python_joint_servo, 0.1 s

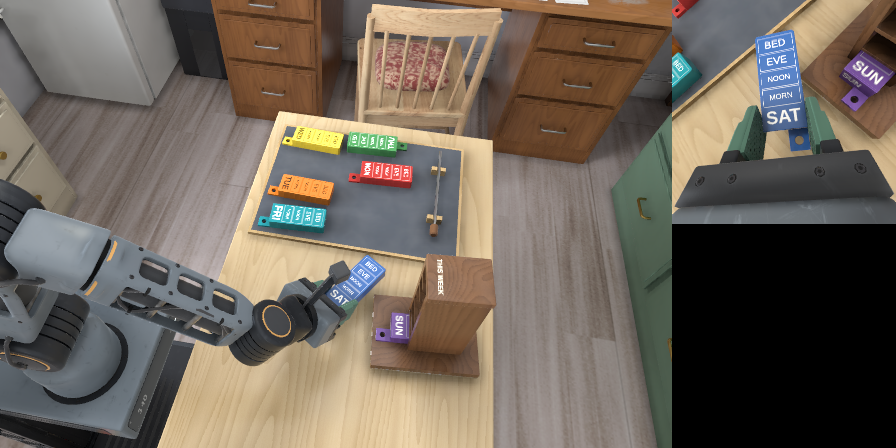R joints -2 11 120 74 40 70, 518 133 70, 45 64 -63, 83 -56 1, 45. Torso joints 362. Base. Camera 567 -211 809, -8 56 -83, 99 17 1
arm.servo_j([-0.033, 0.185, 2.086, 1.295, 0.705, 1.213])
arm.gripper.move(0.045)
torso.move(0.362)
base.move(0.000, 0.000, 0.000)

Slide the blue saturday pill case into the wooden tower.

arm.servo_j([-0.064, 0.119, 2.164, 1.428, 0.559, 1.216])
arm.gripper.move(0.039)
